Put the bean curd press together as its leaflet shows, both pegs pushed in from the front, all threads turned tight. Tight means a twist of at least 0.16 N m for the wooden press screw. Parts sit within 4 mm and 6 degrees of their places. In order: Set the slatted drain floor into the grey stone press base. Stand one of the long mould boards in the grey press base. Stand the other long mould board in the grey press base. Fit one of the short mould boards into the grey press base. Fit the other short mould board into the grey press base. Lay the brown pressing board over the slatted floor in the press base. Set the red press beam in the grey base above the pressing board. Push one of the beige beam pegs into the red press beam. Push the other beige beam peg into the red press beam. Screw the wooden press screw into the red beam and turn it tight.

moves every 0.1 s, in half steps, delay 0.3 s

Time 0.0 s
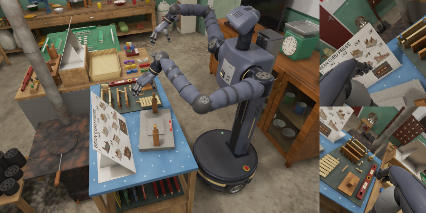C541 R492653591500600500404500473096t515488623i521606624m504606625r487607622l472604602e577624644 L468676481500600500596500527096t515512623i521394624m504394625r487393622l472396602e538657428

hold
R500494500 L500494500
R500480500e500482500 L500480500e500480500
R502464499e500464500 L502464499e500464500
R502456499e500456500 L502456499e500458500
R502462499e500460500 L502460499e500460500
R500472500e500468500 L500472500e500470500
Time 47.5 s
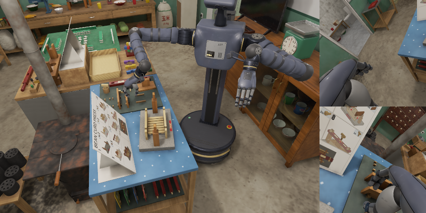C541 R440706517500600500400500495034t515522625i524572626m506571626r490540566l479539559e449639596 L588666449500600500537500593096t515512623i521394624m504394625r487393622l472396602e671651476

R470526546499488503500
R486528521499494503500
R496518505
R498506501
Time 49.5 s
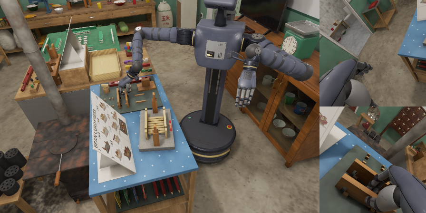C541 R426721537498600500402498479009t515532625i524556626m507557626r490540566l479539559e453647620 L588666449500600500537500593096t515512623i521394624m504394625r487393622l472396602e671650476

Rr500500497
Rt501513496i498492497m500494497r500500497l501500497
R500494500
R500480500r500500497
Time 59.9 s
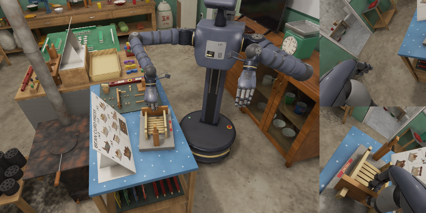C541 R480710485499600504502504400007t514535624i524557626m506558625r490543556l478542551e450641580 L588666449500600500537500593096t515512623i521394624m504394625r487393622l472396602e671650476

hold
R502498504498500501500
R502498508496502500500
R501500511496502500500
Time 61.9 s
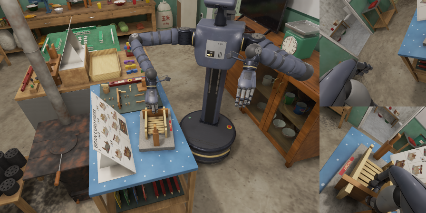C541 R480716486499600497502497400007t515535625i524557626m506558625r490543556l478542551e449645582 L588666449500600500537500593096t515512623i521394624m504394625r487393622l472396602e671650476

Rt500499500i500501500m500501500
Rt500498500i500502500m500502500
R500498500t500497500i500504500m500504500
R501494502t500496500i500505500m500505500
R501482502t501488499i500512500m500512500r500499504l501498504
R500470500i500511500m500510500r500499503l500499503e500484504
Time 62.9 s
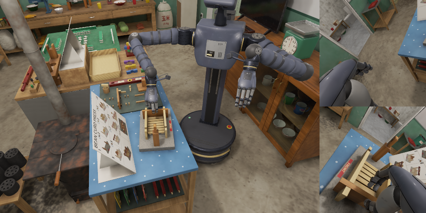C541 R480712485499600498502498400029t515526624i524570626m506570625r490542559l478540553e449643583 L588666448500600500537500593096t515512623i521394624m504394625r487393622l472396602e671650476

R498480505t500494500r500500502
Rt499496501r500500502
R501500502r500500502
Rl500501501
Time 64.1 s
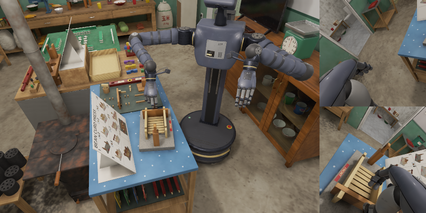C541 R480702486499600498502498400036t515520625i524571626m506571625r490541566l479539560e449647586 L588666449500600500537500593096t515512623i521394624m504394625r487393622l472396602e671650476

Re503532501
Re504534500
Re505538502
Re507538501
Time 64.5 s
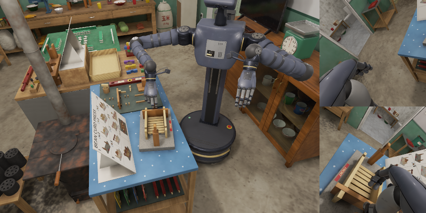C541 R480702486499600497502497400034t515522625i524571626m506571625r490541566l479539560e450654586 L588666449500600500537500593096t515512623i521394624m504394625r487393622l472396602e671650476

Re508536498
hold
hold
hold
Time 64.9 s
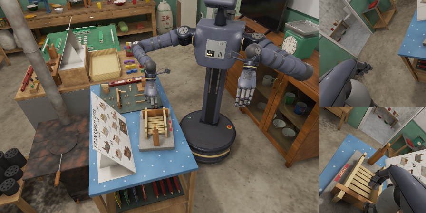C541 R480702486500600497502497400034t515522625i524571626m506571625r490541566l479539560e451660586 L588666449500600500537500593096t515512623i521394624m504394625r487393622l472396602e671650476

R492498498500506500500
R477496492498512501500
R463502486496520500500
R451508481496528500500
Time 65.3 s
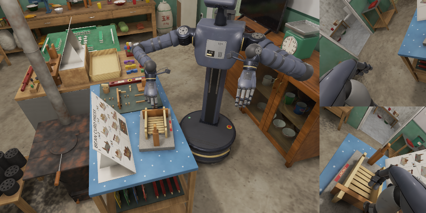C541 R479702486499600497500497400034t515522625i524571626m506571625r490541566l479539560e451663586 L588666449500600500537500593096t515512623i521394624m504394625r487393622l472396602e671650476

R443512483496532500500
R440512489496534502500
R439512506496536502500
R440510523496536502500
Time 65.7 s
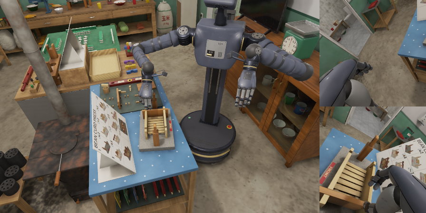C541 R470703482499600495484495401034t515522625i524571626m506572625r490541566l479539560e451663586 L588666449500600500537500593096t515512623i521394624m504394625r487393622l472396602e671650476

R438510540496534502500
R437508552496534502500
R439508565496534502500
R439508572496534502500
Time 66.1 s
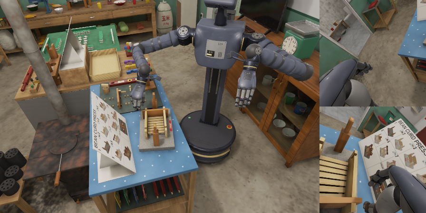C541 R457706485496600493458492410034t515522625i524571626m506572625r490541566l479539560e451664588 L588666449500600500537500593096t515512623i521394624m504394625r487393622l472396602e671650476

R440506574497536504500
R441506573497536504500
R442504570499534503500
R442502570499534503500
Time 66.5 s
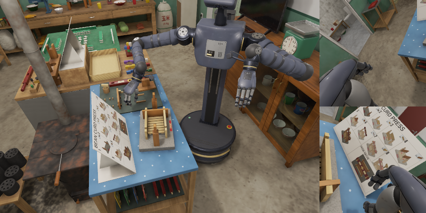C541 R443708499493599491436489424034t515522625i524571626m506572625r490541566l479539560e451659601 L588666449500600500537500593096t515512623i521394624m504394625r487393622l472396602e671650476

R443502567497534504500
R447502565499534503500
R447500563499536503500
R448500560499536503500
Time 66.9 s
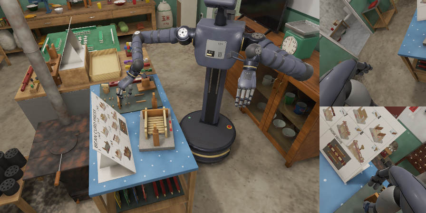C541 R428708517488599492417485447034t515522625i524571626m506572625r490541566l479539560e452651614 L588666449500600500537500593096t515512623i521394624m504394625r487393622l472396602e671650476

R451504556499532503500
R457512551499528503500
R472520533501520502500
R486524517501510502500
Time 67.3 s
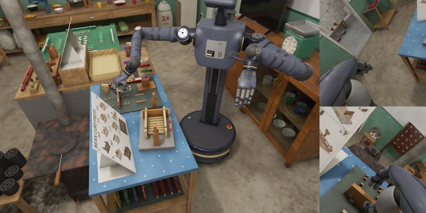C541 R417709530484599495406483470034t515522625i524571626m506572625r490541566l479539560e453646619 L588666449500600500537500593096t515512623i521394624m504394625r487393622l472396602e671650476

R496516505
R500506500
hold
hold
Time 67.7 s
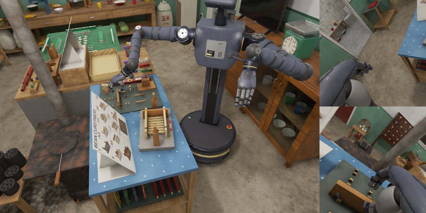C541 R412713535483598496404482480034t515522625i524571626m506572625r490541566l479539560e453646619 L588666449500600500537500593096t515512623i521394624m504394625r487393622l472396602e671650476

R499510498t500504500i500495500m500496500
R499520498t500505500i500494500m500495500
R501526497t500505500i500494500
R501526497t500505500i500494500m500495500
R500524500t500505500i500494500m500495500
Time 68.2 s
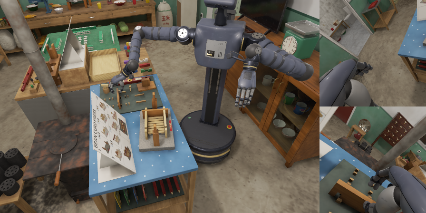C541 R412715535483598496404482480030t515524625i524569626m506570625r490541566l479539560e453647619 L588666449500600500537500593096t515512623i521394624m504394625r487393622l472396602e671650476

R500518500t500505500i500494500m500495500
R500510500t500504500i500494500m500495500
Rt500505500i500494500m500495500
Rt500505500i500494500m500495500
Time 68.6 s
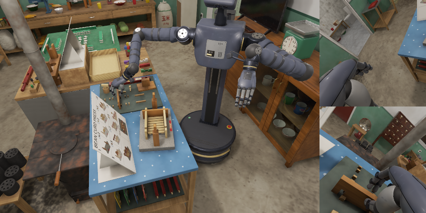C541 R412720535483598496404482479019t515529625i524563626m506564625r490541566l479539560e453649618 L588666449500600500537500593096t515512623i521394624m504394625r487393622l472396602e671650476

Rt500500499i499498499m500495500
Rt500500499i499499499m500495500
Rt500507498i499495498m500499499
Rt501513497i499494498m500499498r500500498l500500498
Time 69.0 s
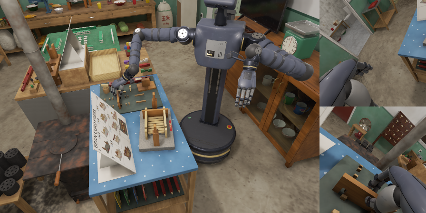C541 R412721535483598496404482480010t515533625i525557627m506558625r490541566l479539560e453649617 L588666449500600500537500593096t515512623i521394624m504394625r487393622l472396602e671650476

Rt501517495i499492498m500497497r500500497
Rt501515496l501500497
R500494500m500495498r500500497
R500482500t501513496r500500497l501501498
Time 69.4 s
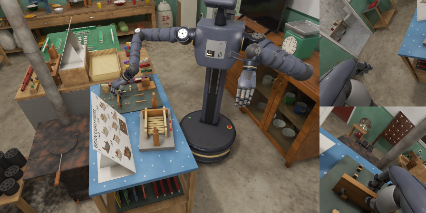C541 R412721535483598496404482480009t515533625i524556626m506557625r490541565l479539559e453649617 L588666449500600500537500593096t515512623i521394624m504394625r487393622l472396602e671650476

R502466499500498500500l501500498
R506448494500496500500r500500497l500500498
R512438489500492500500
R528440476499482503500r500501497l500500498
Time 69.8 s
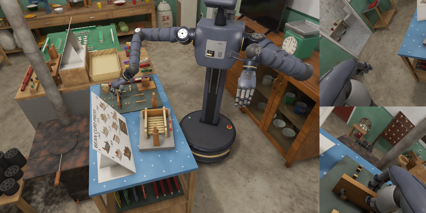C541 R412719535483598496404482480008t515534625i525556626m507557625r490541562l479540556e453648618 L588666449500600500537500593096t515512623i521394624m504394625r487393622l472396602e671650476

R543448461497470504500
R551456452497466504500r500501498l500501498
R552460449496466505500
R556466447495464503500
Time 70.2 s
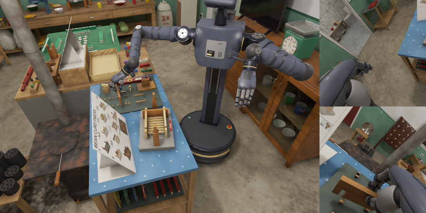C541 R416707532482598495406481472007t515534625i525556626m507557625r490541559l479540554e453645620 L588666449500600500537500593096t515512623i521394624m504394625r487393622l472396602e671650476

R555470445495464503500t502514496r500501499l500501499
R557474442495464503500
R560478438493464504500
R562486437492464502500
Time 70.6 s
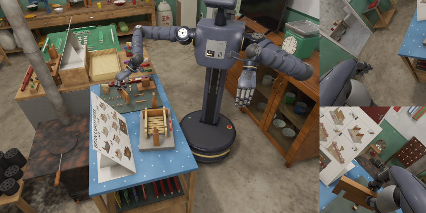C541 R427698520482597487417478449007t515534625i525556626m507557625r490541557l478541552e453645620 L588666449500600500537500593096t515512623i521394624m504394625r487393622l472396602e671650476

R562490434494464501500e491522466
R565492431494464501500e492528456
R566492428492464502500
R565496431493464499500
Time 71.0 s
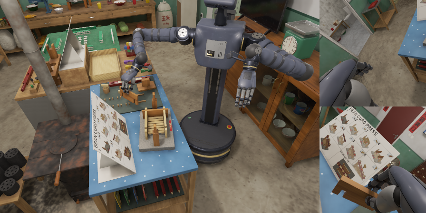C541 R442694505485596477437473427007t515534625i525556626m507557625r490542556l478541551e451650613 L588666449500600500537500593096t515512623i521394624m504394625r487393622l472396602e671650476

R561494433493464499500
R561494435493464499500t503514496m499494497r499501499
R561492435493464499500
R559490436493464499500
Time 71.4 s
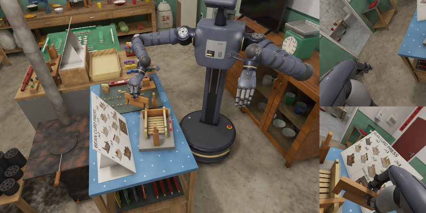C541 R455692490491595470456469416007t515534625i525556626m507557625r490542556l478541551e450656605 L588666449500600500537500593096t515512623i521394624m504394625r487393622l472396602e671650476

R558490439493464499500
R555498443493468499500e505512447
R548504449495472498500
R531514465496480497500
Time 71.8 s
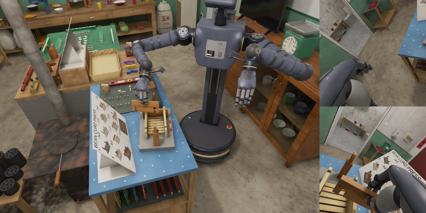C541 R470691474501593464484464408007t515534625i525556626m506557625r490543556l478542551e451663590 L588666449500600500537500593096t515512623i521394624m504394625r487393622l472396602e671650476

R514522483497490499500
R505518497
hold
hold
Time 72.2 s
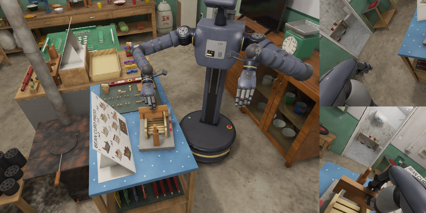C541 R479692465509592462500462408007t515534625i525556626m506557625r490543556l478542551e452665582 L588666449500600500537500593096t515512623i521394624m504394625r487393622l472396602e671650476

hold
R500502500501500497500
R498506501504502495500
R498506501504504495500
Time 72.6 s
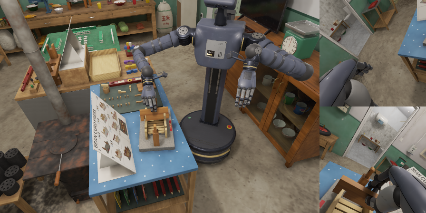C541 R480694464509592461502461408007t515534625i525556626m506557625r490543556l478542551e452666582 L588666449500600500537500593096t515512623i521394624m504394625r487393622l472396602e671650476

R499506498504504495500
R499506498504502495500
R500504500503502496500
R501504497501502497500
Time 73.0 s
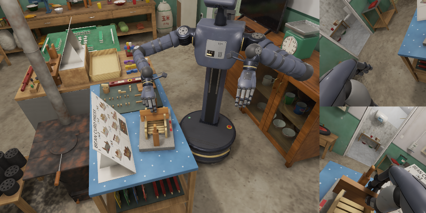C541 R479696464512592464498464407007t515534625i525556626m506557625r490543556l478542551e453666581 L588666449500600500537500593096t515512623i521394624m504394625r487393622l472396602e671650476

R501504493
R500504491
R500504491
R500504491
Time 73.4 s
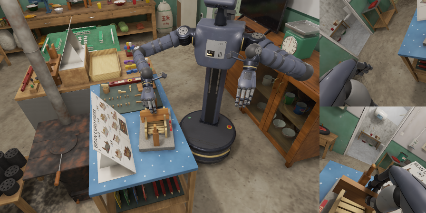C541 R480697463513593465497465406007t515534625i525556626m506557625r490543556l478542551e453667580 L588666449500600500537500593096t515512623i521394624m504394625r487393622l472396602e671650476

R500502491
R500502491
R500502491
R499502494
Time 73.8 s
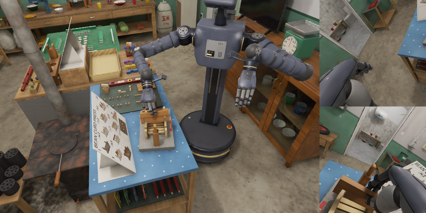C541 R479698461513593465497465406007t515534625i525556626m506557625r490543556l478542551e453668578 L588666449500600500537500593096t515512623i521394624m504394625r487393622l472396602e671650476

hold
hold
hold
R501500497501500502500
